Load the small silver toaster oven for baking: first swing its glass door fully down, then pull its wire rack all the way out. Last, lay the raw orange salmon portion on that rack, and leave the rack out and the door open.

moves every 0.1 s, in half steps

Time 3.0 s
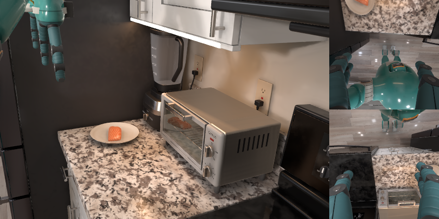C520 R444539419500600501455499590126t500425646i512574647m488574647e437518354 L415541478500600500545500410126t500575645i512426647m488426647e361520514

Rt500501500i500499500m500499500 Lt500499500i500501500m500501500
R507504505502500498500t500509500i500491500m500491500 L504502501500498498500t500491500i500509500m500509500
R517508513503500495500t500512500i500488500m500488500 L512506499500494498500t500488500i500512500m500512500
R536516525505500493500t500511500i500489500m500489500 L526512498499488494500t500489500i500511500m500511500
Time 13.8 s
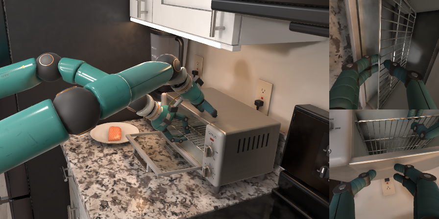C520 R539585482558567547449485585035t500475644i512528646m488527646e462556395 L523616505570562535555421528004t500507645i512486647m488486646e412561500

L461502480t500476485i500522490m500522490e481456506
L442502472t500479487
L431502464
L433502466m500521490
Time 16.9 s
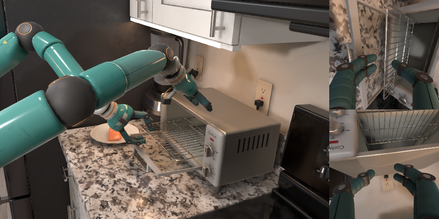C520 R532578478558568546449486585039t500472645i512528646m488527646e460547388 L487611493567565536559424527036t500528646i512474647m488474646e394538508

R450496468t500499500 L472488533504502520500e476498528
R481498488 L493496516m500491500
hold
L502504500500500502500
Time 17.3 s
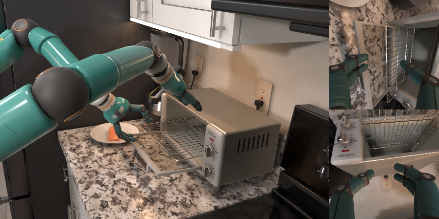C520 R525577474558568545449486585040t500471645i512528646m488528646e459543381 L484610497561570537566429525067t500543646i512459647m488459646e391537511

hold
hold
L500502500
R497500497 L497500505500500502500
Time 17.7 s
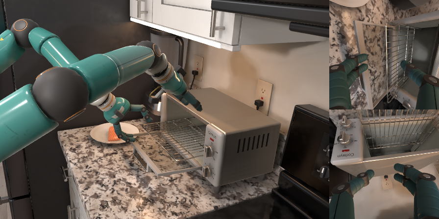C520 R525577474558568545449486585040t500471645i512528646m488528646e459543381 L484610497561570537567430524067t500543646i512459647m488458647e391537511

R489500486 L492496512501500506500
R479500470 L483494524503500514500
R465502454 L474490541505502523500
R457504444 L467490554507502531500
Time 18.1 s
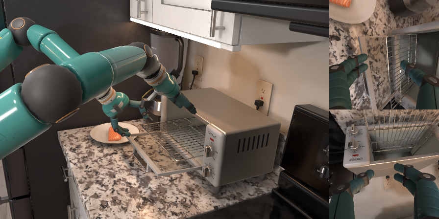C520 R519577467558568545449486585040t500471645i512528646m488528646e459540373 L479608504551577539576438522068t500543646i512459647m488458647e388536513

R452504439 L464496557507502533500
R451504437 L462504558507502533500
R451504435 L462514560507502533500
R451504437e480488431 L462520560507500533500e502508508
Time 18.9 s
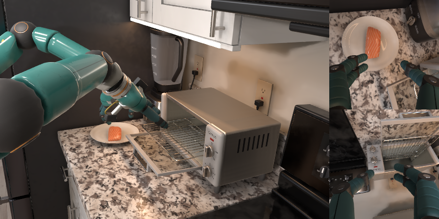C520 R500578443558568545449486585040t500471645i512528646m488528646e454537344 L461615531509588547597483515068t500543646i512459647m488458647e387540519

R494502493 L466524557509502531500
R498498500 L469518546506500525500
L478514531504500520500
L489508517503500512500
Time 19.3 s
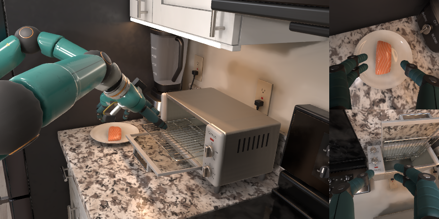C520 R500578443558568545449486585040t500471645i512528646m488528646e454538343 L455618540494586551599499513068t500543646i512459647m488458647e389544520

L495502507501500504500
hold
hold
hold
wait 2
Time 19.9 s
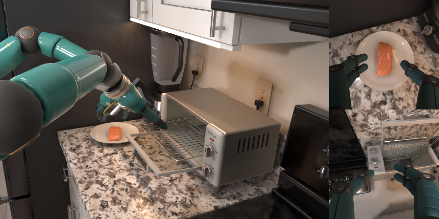C520 R500578443558568545449486585040t500471645i512528646m488528646e454538343 L455619540493586551599500513068t500543646i512459647m488458647e389544520

L498500498
hold
hold
hold
hold
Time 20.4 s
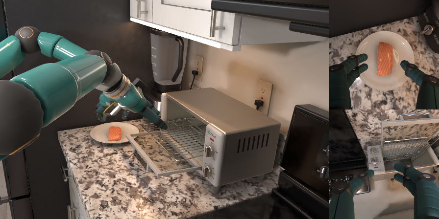C520 R500578443558568545449486585040t500471645i512528646m488528646e454538343 L454619540493586551599500513068t500543646i512459647m488458647e389544520

Le504484483
Le507472468
Le508470463
Le510474463
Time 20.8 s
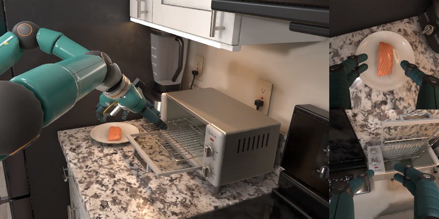C520 R500578443558568545449486585040t500471645i512528646m488528646e454538343 L454619540493586551599500513068t500543646i512459647m488458647e390540515

Le510474461
Le508482470
L500498500
hold
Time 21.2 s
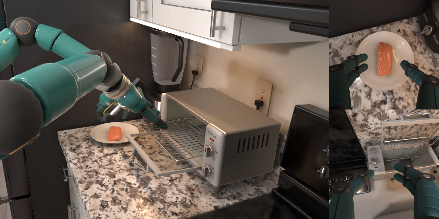C520 R500578443558568545449486585040t500471645i512528646m488528646e454537343 L454618540493586551599500513068t500543646i512459647m488458647e391536509

hold
hold
hold
L498516511487500499500e490516531
L499532523474498495500e479536562
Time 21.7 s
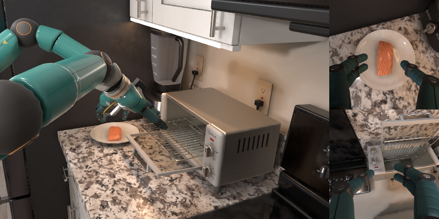C520 R500578442558568545449486585040t500471645i512528646m488528646e454537343 L454621541494589545599500513068t500543646i512459647m488458647e391537511

L499540531468498495500e477548571
L498542527470498496500e481552562
L498540517483498498500e489544543
L499544506494500499500e496536528
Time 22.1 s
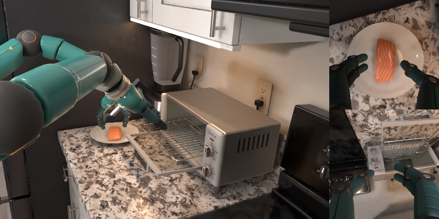C520 R500578443558568545449486585040t500471645i512528646m488528646e454538343 L454630546495596529599500515068t500543646i512459647m488458647e387548524

L502532502e502528518
L498528500t500497500i500502500m500503500e499520513
L498520500t500495500i500504500e496516511
L502512500t500497500i500502500e500514508
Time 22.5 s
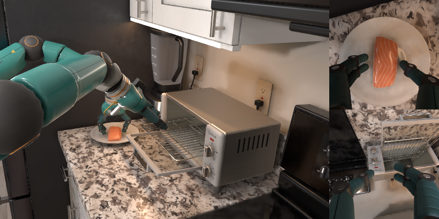C520 R500579443558568545449486585040t500471645i512528646m488528646e454538343 L454636546495596529599500515062t500540646i512461647m488460647e387553528

Lt500495500i500505500m500504500
Lt500501500i500501500m500501500
Lt500501500i500499500
Li500498500m500499500
Lt500495500i500504500m500504500
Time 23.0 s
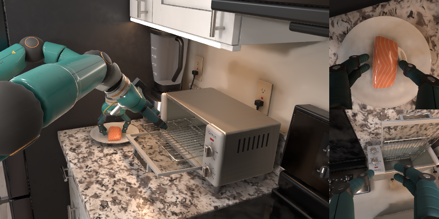C520 R500578443558568545449486585040t500471645i512528646m488528646e454538343 L454636546495596529599500515061t500540646i512461647m488462647e387554528

L500502500t500488500i500512500m500512500
L500504500t500488500i500512500m500512500e495508507
Lt500488500i500512500m500512500e498512509
L500502500t500496499i500502500m500502500
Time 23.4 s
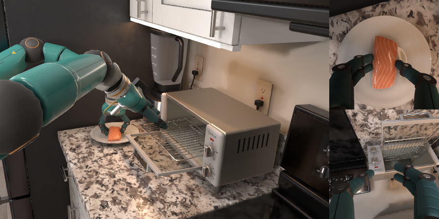C520 R500578443558568545449486585040t500471645i512528646m488528646e454538343 L454636546496596529599500515042t500530646i512471647m488471647e387555529

Lt500492498i500505499m500506499
L500502500t500489497i500507498m500508498
hold
Lt500491498
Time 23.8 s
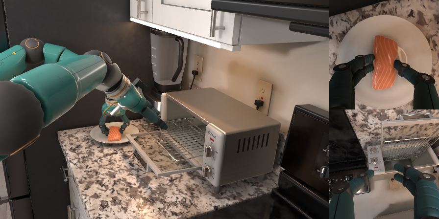C520 R500578443558568545449486585040t500471645i512528646m488528646e454538343 L454636546495596529599500515036t500526645i512474646m488473646e387555529

L500502500
Li500506499
L500496500
L500488500
L503474497500502500500
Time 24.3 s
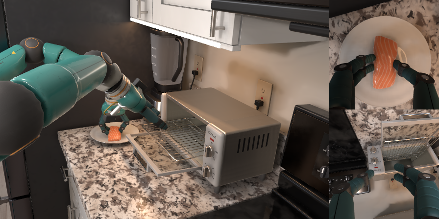C520 R500579443558568545449486585040t500471645i512528646m488528646e454538343 L454635546495596529599501514034t500526645i512475646m488474646e387555529

L508456492502506498500m500506499
L516440480502516498500
L526426470504524499500t500492498
L534420462506530499500m500506499
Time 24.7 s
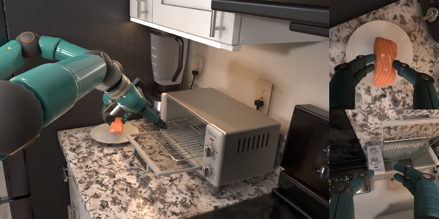C520 R500578443558568545449486585040t500471645i512528646m488528646e454538343 L459621541501595531600499501034t500525645i512475646m488474646e386550527

L537420457505534497500
L537424455503536497500i500506499
L539430454504536499500m500507499
L543446454506536499500
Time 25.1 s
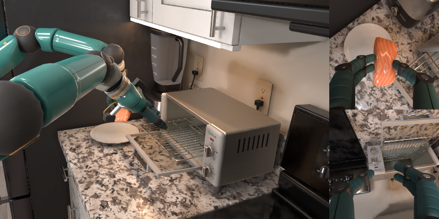C520 R500578443558568545449486585040t500471645i512528646m488528646e454538343 L467605531511594533596498473033t500525645i512476646m488474647e387544522

L544464449505536497500
L546480449503534497500t500492498
L547490446503536497500
L547498444505536497500
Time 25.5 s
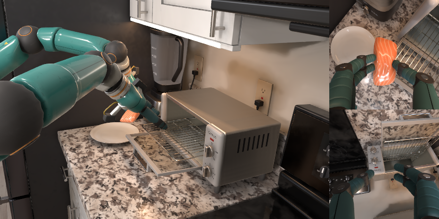C520 R500578443558568545449486585040t500471645i512528646m488528646e454538343 L478601519522592531585497448032t500524645i512476646m488475647e392543517

L547498444505536497500i500506499m500507498e527502474
L549498444503536497500e526502472
L547498446503536497500
L546498449505534497500
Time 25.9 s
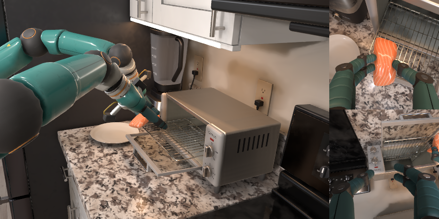C520 R500578443558568545449486585040t500471645i512528646m488528646e454537343 L489600506532591527568498426031t500524645i512476647m488475647e397544511

L546498449505534497500t500492498
L544496449503532497500
L541496454503530497500
L529498467503522497500
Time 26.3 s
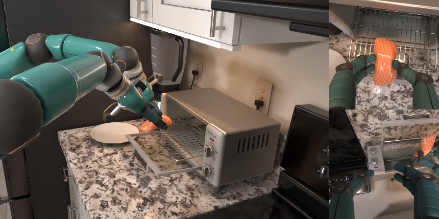C520 R500578443558568545449486585040t500471645i512528646m488528646e454537343 L498600496539589522549500413031t500524645i512476647m488475647e403548505

L516498480502514500500
L506498492
L502500498500502498500
hold
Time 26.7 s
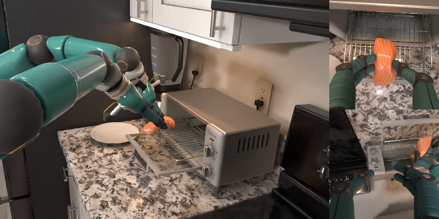C520 R500578443558568545449486585040t500471645i512528646m488528646e454537343 L500600494541589520545500411031t500524645i512476647m488475647e404549503

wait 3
L498498500
hold
hold
L500498500
hold
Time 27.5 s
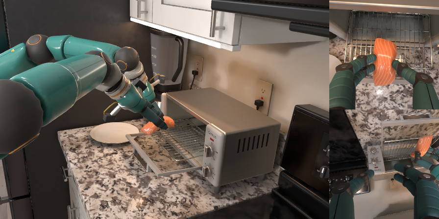C520 R500578443558568545449486585040t500471645i512528646m488528646e454537343 L499600494541589520545500411031t500524645i512476647m488475647e404548504

hold
L516502507
L532504515
L546510523
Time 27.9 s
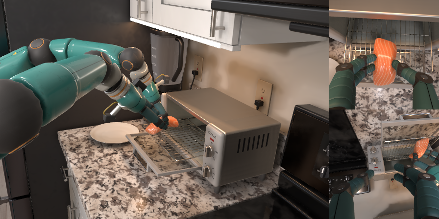C520 R500578443558568545449486585040t500471645i512528646m488528646e454537343 L504600496541589520545500411031t500524645i512477647m488475647e407551502

L553516525
L542524521
L526528515
L512528508
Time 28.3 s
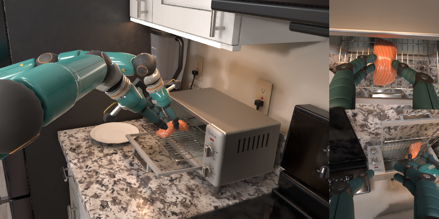C520 R500578443558568545449486585040t500471645i512528646m488528646e454537343 L512606500541589520545500411031t500524645i512477647m488475647e414561494

L505530503
L500524500
L500516500
L500510500t500499499i500500499m500501499
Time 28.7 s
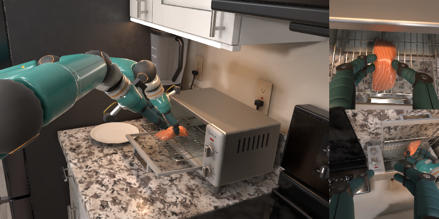C520 R500578443558568545449486585040t500471645i512528646m488528646e454537343 L512611501541589520545500411030t500524645i512477647m488475647e414563495

L500506500t500510500i500490500m500491500
Lt500517500i500483500m500485500
L500502500t500516500i500484500m500486500
Li500490500
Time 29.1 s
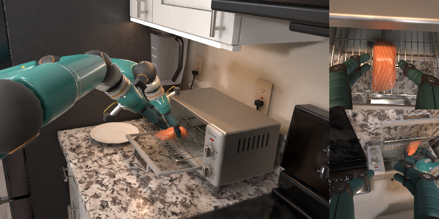C520 R500578443558568545449486585040t500471645i512528646m488528646e454537343 L512611500541589520545500411062t500540645i512461647m488461647e414563495

Lt500504500m500496500
L500498500
L498492498
L493484497
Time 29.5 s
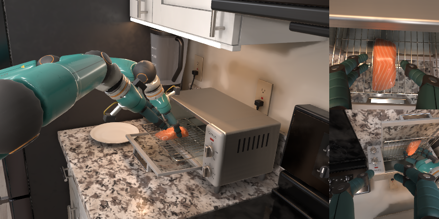C520 R500579443558568545449486585040t500471645i512528646m488528646e454537343 L512610500541589520545500411066t500542645i512459647m488459647e414563496

L487470495
L479456490
L464446487
L450440487
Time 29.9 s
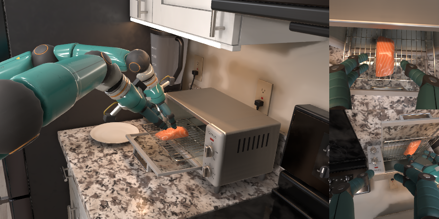C520 R500578443557568545449486585040t500471645i512528646m488528646e454537343 L506600498541589521545500411066t500542645i512459647m488459647e410555499

L435436486
L427434484e443432531
L426436482
L431442483
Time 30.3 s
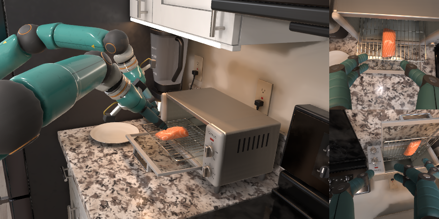C520 R500578443558568545449486585040t500471645i512528646m488528646e454538343 L490586495542589521545500411066t500542645i512459647m488459647e397541507

L448456489
L468472493
L487486497
L498496498
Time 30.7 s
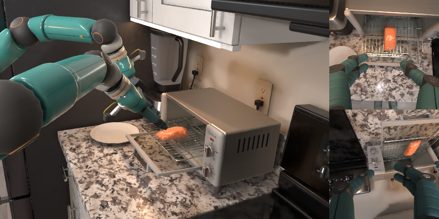C520 R500578443558568545449486585040t500471645i512528646m488528646e454538343 L484580493541589520545500411066t500542645i512459647m488459647e391536509

hold
hold
hold
hold
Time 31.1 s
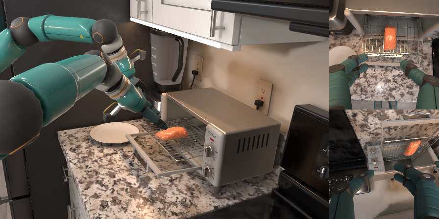C520 R500578443558568545449486585040t500471645i512528646m488528646e454538343 L484581493541589520545500411066t500542645i512459647m488459647e391536509

hold
hold
hold
hold
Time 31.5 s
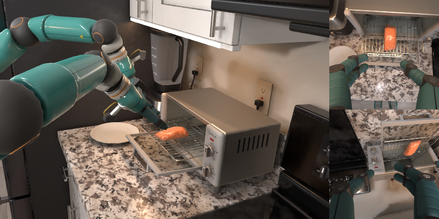C520 R500578443558568545449486585040t500471645i512528646m488528646e454538343 L484581493541589520545500411066t500542645i512459647m488459647e391536509

done
